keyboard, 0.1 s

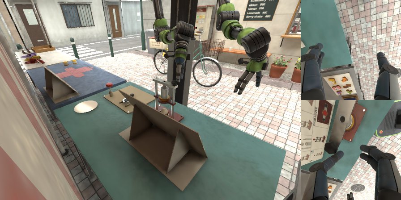R 143 297 708, 0 100 -1, 28 1 96, 39, tips 0 -26 145, 12 30 146, -12 30 147. L 474 325 629, 0 100 0, 90 0 43, 126, tips 0 75 145, 12 -74 147, -12 -74 147. Base. Camera 1358, -2 52 85, 100 4 0

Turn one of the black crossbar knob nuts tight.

R> a11 s4 z8 thumb 0 -1 0 L> f1 s1
